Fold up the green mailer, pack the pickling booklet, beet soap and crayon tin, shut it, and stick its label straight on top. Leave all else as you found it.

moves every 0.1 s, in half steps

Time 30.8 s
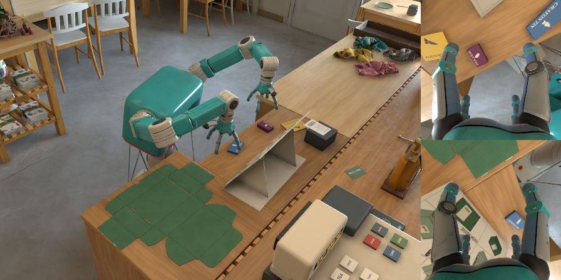C539 R527756562500600500543500590126t500427623i572500623m500572623r428500623e467716522 L577753632500600500456500410126t500573623i573500623m500427623r427500623e561711702

R499498502 L499496502
R499492502 L497492500
R497482500e508508493 L497482500e506500499
R496468502e512506491 L496468502e508494499
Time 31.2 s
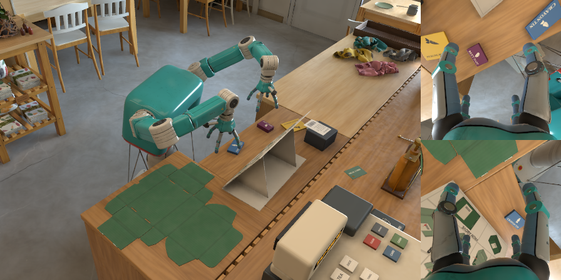C539 R527754562500600500543500590126t500427623i572500623m500572623r428500623e468716522 L577750632500600500456500410126t500573623i573500623m500427623r427500623e562711702

R496458502498500499500e512494494 L498456503498500499500e506484499
R498448503e511486499 L496448502e502476497
R499442502e509478502 L497444500e499470492
R498452499e506476502 L500454500e498470493
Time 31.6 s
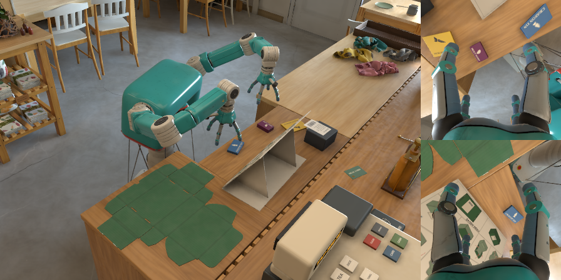C539 R527743562501600500543500590126t500427623i572500623m500572623r428500623e470713522 L576739632500600500456500410126t500573623i573500623m500427623r427500623e562706702

R497458500e504476501 L499458502e498472496
R499458502e504476501 L499456502e498470496
R499460502e503474502 L499460502e498468496
R499460502e503474502 L499460502e498468496
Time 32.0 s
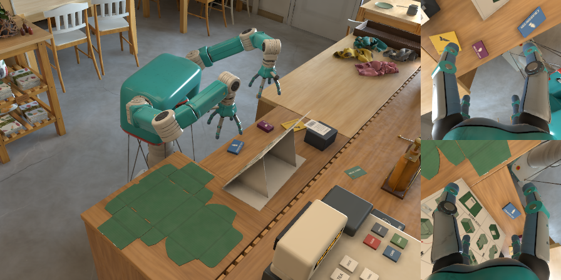C539 R527735562501600500543500590126t500427623i572500623m500572623r428500623e471708522 L577731633500600500456500410126t500573623i573500623m500427623r427500623e562699701

R500460500e503474502 L499460502e498470496
R499462502e503476502 L497462500e498470496
R497462500e503476502 L497462500e498470496
R497464500e502476501 L500464500e498470496
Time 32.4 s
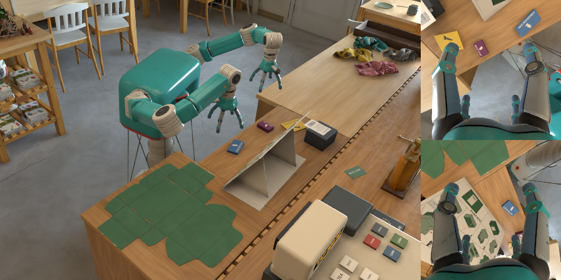C539 R527727562501600500543500590126t500427623i572500623m500572623r428500623e472702523 L577723633500600500456500410126t500573623i573500623m500427623r427500623e561693700

R499464502e503476502 L499464502e500472497
R499464502e506478502 L499464502e501472496
R500460500e506478502 L500460500e499470494
R500462500e506480502 L498462499e499472494
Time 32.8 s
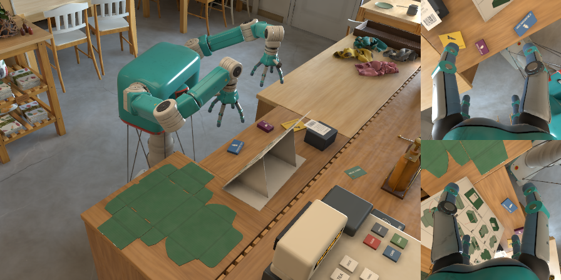C539 R527719562501600500543500590126t500427623i572500623m500572623r428500623e473697524 L577716632500600499456500410126t500573623i573500623m500427623r427500623e561686700

R499470502e507486501 L497470500502500501500e502478497
R499482502e507494501 L499482502e504486498
R500492500502500501500e506502499 Le503496500
hold
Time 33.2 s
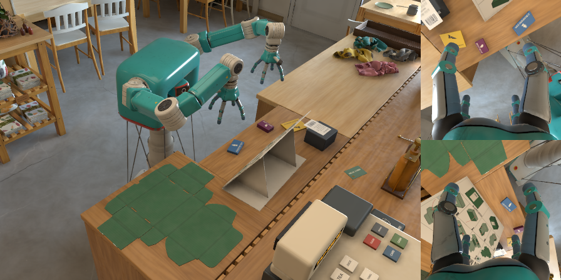C539 R528717562500600500543500590126t500427623i572500623m500572623r428500623e474695524 L577713632499600500456500410126t500573623i573500623m500427623r427500623e562683699

R497496500500500500500
hold
hold
R499496502 L499496502 B499500502
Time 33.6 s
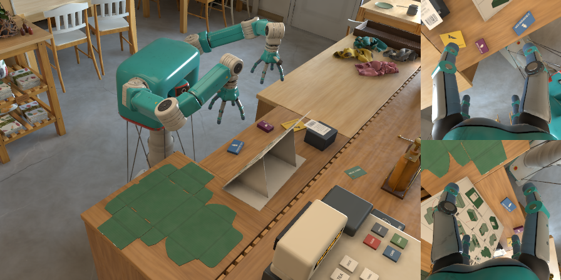C539 R527717562500600500543500590126t500427623i572500623m500572623r428500623e474696524 L577713632499600500456500410126t500573623i573500623m500427623r427500623e561683699

B495500509
B490500520
B485500532
B480501542
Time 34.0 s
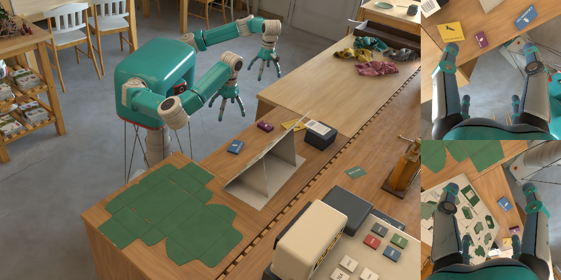C539 R528717568500600500537500593126t500427623i572500623m500572623r428500623e476695526 L573713641499600500461500408126t500573623i573500623m500427623r427500623e555683705

R499496502 L498496503 B475501552
R500498503 B470502565
L496496505 B466503577
B464504588
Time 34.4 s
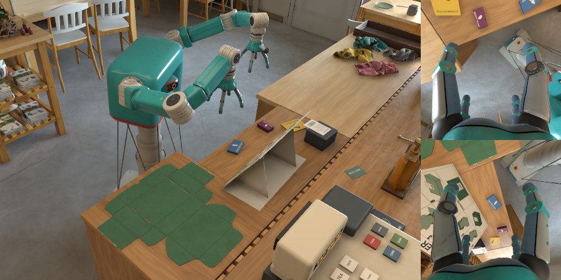C539 R526717583500600500524500597126t500427623i572500623m500572623r428500623e481696534 L560713662499600500474500403126t500573623i573500623m500427623r427500623e536683722

L499498502 B462504600
R502498501 L500498503 B460505606
R499496502 B460507608
L497496500 B461510606
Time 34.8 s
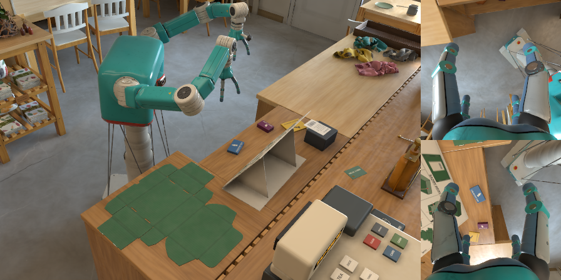C539 R523716606500600500502500600126t500427623i572500623m500572623r428500623e490696547 L539713691499600500497500400126t500573623i573500623m500427623r427500623e502684743

R500498500500498500500 B462511605
B464513602
B466515596
B469517590
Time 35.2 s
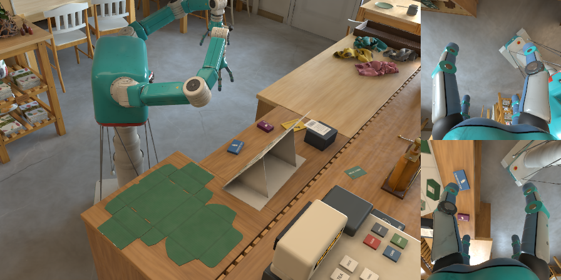C539 R517717626500600500481500598126t500427623i572500623m500572623r428500623e497696563 L515713712500600500517500401126t500573623i573500623m500427623r427500623e467684756

B473520582
B477521575
L501498498 B481523565
R500498497 B486525554
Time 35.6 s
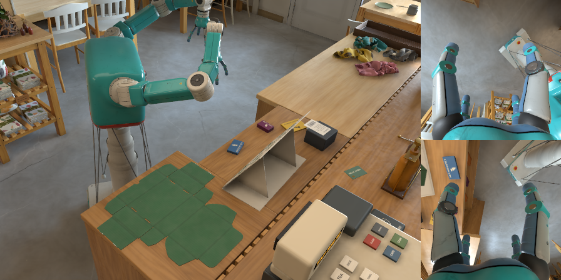C539 R513717638500600500469500595126t500427623i572500623m500572623r428500623e500696573 L500713723499600500529500404126t500573623i573500623m500427623r427500623e445684761

R500498497500502500500 B492526542
R500498500 L502498501
hold
R499498494 L501498496
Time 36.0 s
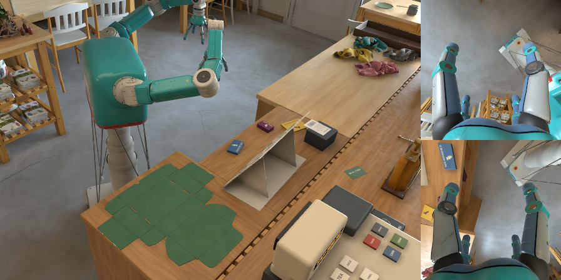C539 R514717645500600500463500593126t500427623i572500623m500572623r428500623e505696580 L495713729499600500536500407126t500573623i573500623m500427623r427500623e435684763

hold
hold
L502498501
hold
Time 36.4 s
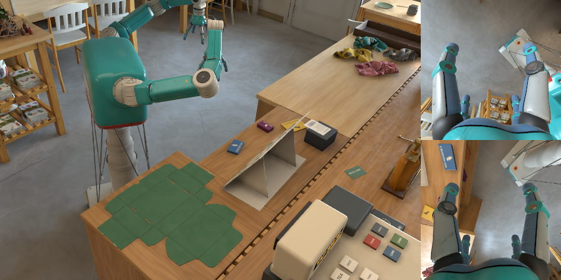C539 R514717644500600500463500593126t500427623i572500623m500572623r428500623e505696580 L496713729499600500536500407126t500573623i573500623m500427623r427500623e436683763

L497496498
hold
hold
B498500497
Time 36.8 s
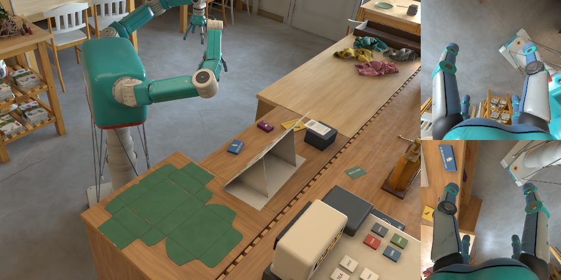C539 R513717644500600500463500593126t500427623i572500623m500572623r428500623e505696579 L495713728499600500535500406126t500573623i573500623m500427623r427500623e436683763

B491500489
B479500478
L490494490 B467499470
R489494494 B459496470
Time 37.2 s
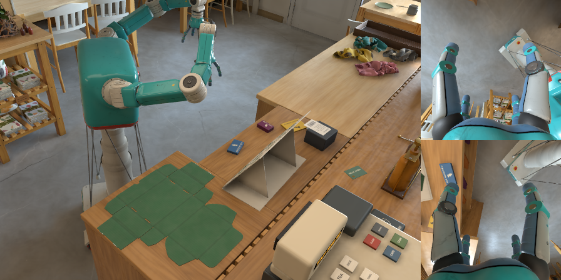C539 R503717632500600500471500596126t500427623i572500623m500572623r428500623e492695570 L491713718499600500528500404126t500573623i573500623m500427623r427500623e436683758

B452497449
B445498431
R498498493 L501498493 B439497420
R492494497 B437496413
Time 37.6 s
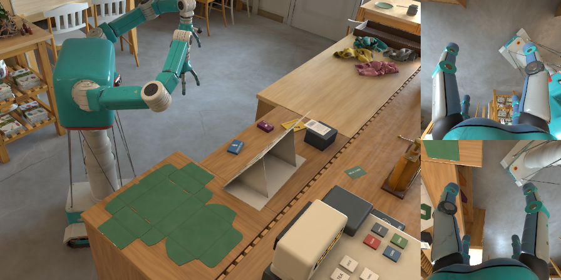C539 R475717611500600500485500599126t500427623i572500623m500572623r428500623e458696553 L477713697499600500513500401126t500573623i573500623m500427623r427500623e429684746

B435496403
B434496396
R498498496 L500498497500502500500 B437495397
L499496502 B440493401
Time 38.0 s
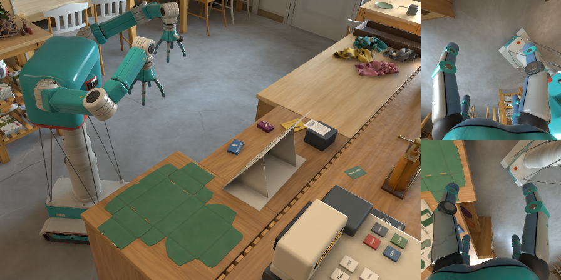C539 R439717589500600500507500600126t500427623i572500623m500572623r428500623e409696535 L459713673499600500491500400126t500573623i573500623m500427623r427500623e422684731

B444491407
B450490412
R500498503 B458488423
L503500502 B467486434
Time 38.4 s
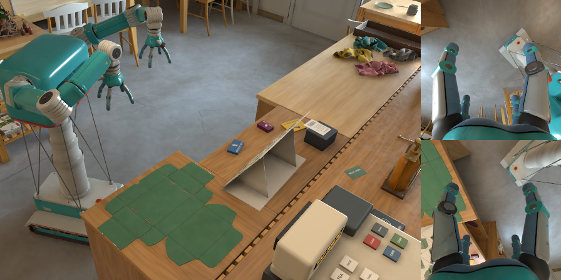C539 R411717578500600500522500598126t500427623i572500623m500572623r428500623e371696529 L444713657499600500476500403126t500573623i573500623m500427623r427500623e415683720

B477485445
B487484457
R503498500 L502498501
hold
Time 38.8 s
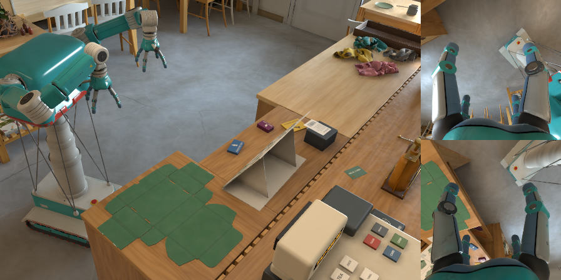C539 R402717571500600500530500595126t500427623i572500623m500572623r428500623e355696527 L442713648499600500468500405126t500573623i573500623m500427623r427500623e417684712

R502498504 L502498504500498500500
L495496506
L493496502
hold
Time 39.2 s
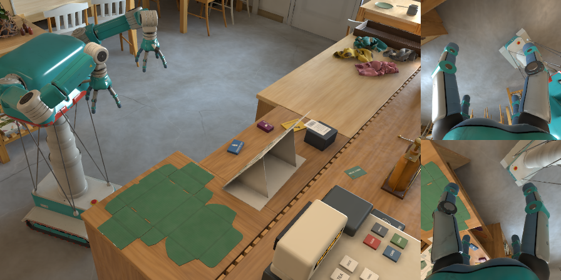C539 R402717571500600500530500595126t500427623i572500623m500572623r428500623e355696527 L441713648499600500468500405126t500573623i573500623m500427623r427500623e417683712

hold
hold
hold
B500500500
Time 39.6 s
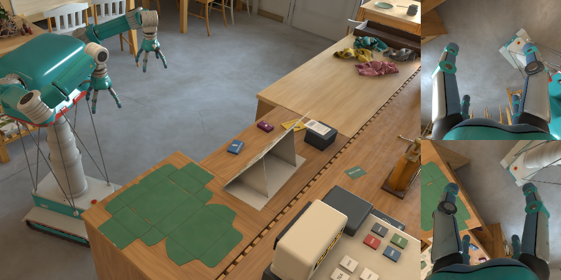C539 R402717571500600500530500595126t500427623i572500623m500572623r428500623e355696527 L442713648499600500468500405126t500573623i573500623m500427623r427500623e417684712

B504500497
B510500489
B520499481
B531498479
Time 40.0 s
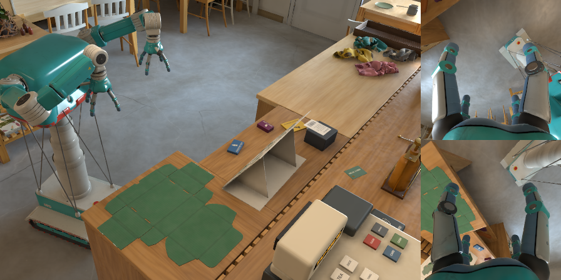C539 R403716564501600500536500593126t500427623i572500623m500572623r428500623e354696523 L448712638500600500462500407126t500573623i573500623m500427623r427500623e426684705

B541498476
B549498469
R498498499 L498498499 B556496463
B562495460
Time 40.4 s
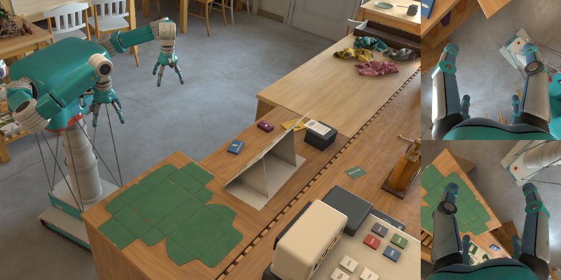C539 R412717545500600500549500587126t500427623i572500623m500572623r428500623e357696512 L466713612500600500450500413126t500573623i573500623m500427623r427500623e452684683

B565494460
B567493460
B567492463
B564491467
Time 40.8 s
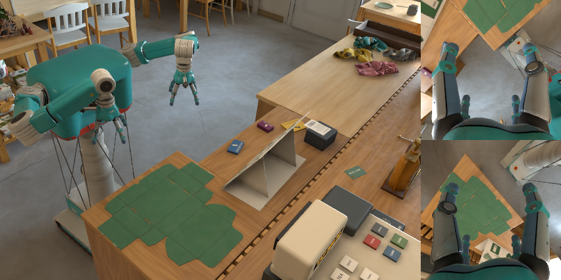C539 R419717518500600500563500577126t500427623i572500623m500572623r428500623e359696496 L485713575499600500435500424126t500573623i573500623m500427623r427500623e482684648

B561490471
B556489476
B549488482
R496494505 B540487489
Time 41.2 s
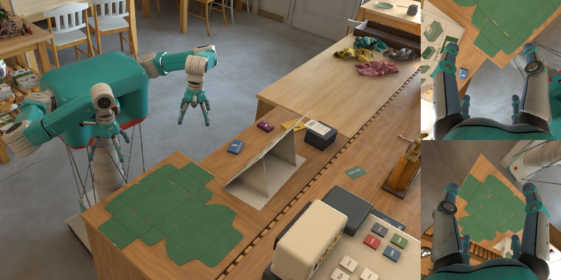C539 R423717497500600500573500568126t500427623i572500623m500572623r428500623e360696483 L495713544499600501426500433126t500573623i573500623m500427623r427500623e504684615

L496494505 B531486497
B522485505
L499496504 B511484514
hold
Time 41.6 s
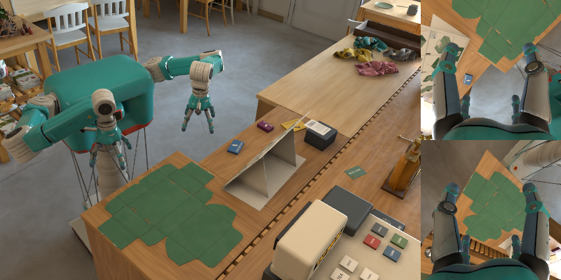C539 R427717491500600500574500567126t500427623i572500623m500572623r428500623e362696477 L500713538499600501425500434126t500573623i573500623m500427623r427500623e511683604

hold
hold
hold
hold
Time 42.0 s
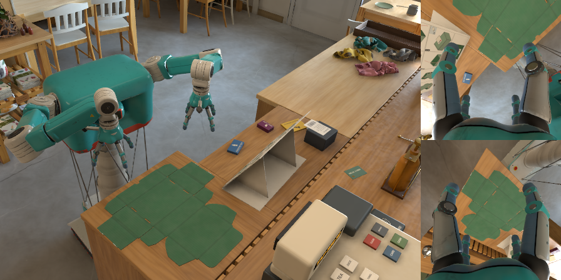C539 R428717492500600500573500568126t500427623i572500623m500572623r428500623e364696476 L500713539499600501426500433126t500573623i573500623m500427623r427500623e510684607

hold
hold
R499498502
hold
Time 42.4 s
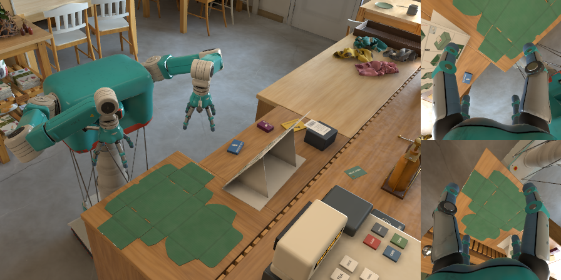C539 R428717492500600500573500568126t500427623i572500623m500572623r428500623e364696476 L500713539499600500426500433126t500573623i573500623m500427623r427500623e510684607

B500500500
hold
R502498501500500497500
R508502499501502496500
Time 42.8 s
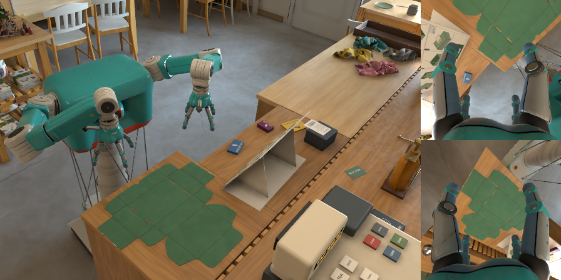C539 R428717492501600500573499568126t500427623i572500623m500572623r428500623e364696477 L500713539500600500426500433126t500573623i573500623m500427623r427500623e510684607

R515504497501502493500
R521506496500502490500
R526508495501504486500e501506498
R532512492501504483500e497506498
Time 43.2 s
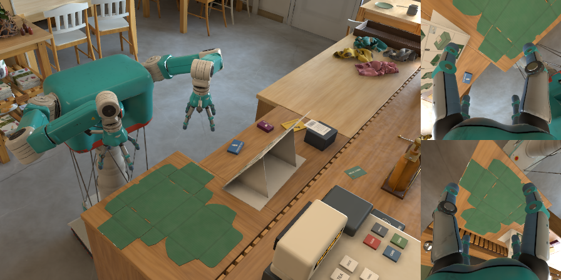C539 R434719491510600501575492566126t500427623i572500623m500572623r428500623e365697476 L500713539499600500426500433126t500573623i573500623m500427623r427500623e510684607

R537512488500504480500e497506498
R544514486500504477500e500510497
R548514484500504474500e502514497
R553514480498506473500e498518496
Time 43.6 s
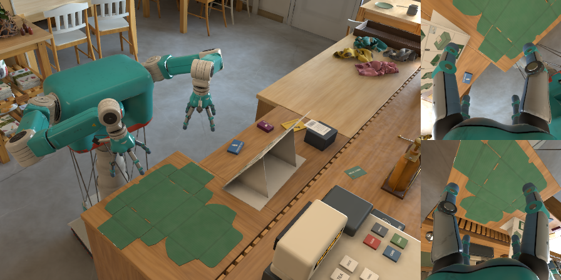C539 R444723487526596501574479564126t500427623i572500623m500572623r428500623e364699475 L500713539499600500426500433126t500573623i573500623m500427623r427500623e510684607

R557512476498506470500e498518496
R559510472496504466500e498516496
R560508471494504465500e498518496
R563506468494504462500e501522496
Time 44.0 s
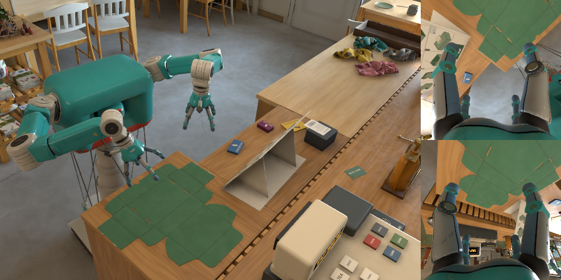C539 R458725481548587497570464562126t500427623i572500623m500572623r428500623e364703475 L500713539499600500426500433126t500573623i573500623m500427623r427500623e510684607

R564504466491502460500e496528495
R563500465489500459500e494526495
R561496464487500457500e498524496
R557492463486498456500e494524495
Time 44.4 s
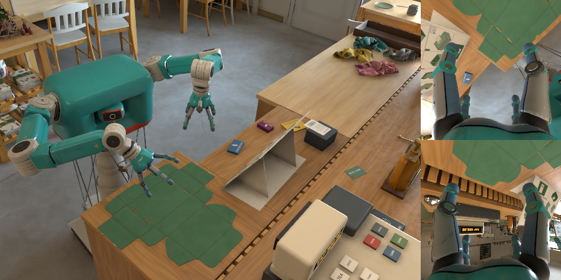C539 R473725473572568491556449565126t500427623i572500623m500572623r428500623e364708474 L500713539500600500426500433126t500573623i573500623m500427623r427500623e510684607

R553490465483496457500e492528497
R547486468481494455500e492530497
R542484475480492454500e492530497
R536484480477490454500e497532498
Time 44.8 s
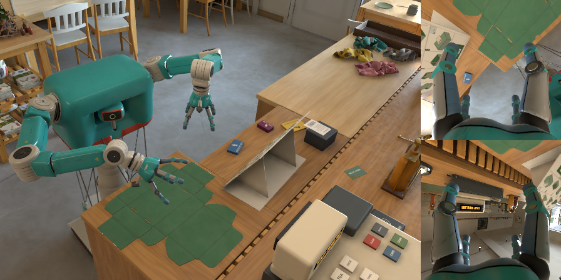C539 R483722467591540488535443575126t500427623i572500623m500572623r428500623e363714473 L500713539500600500426500433126t500573623i573500623m500427623r427500623e510684607

R528484486476488456500e491532498
R521480496474484455500e496530499
R511484506473482456500e496534499
R503486515473478456500e493534499
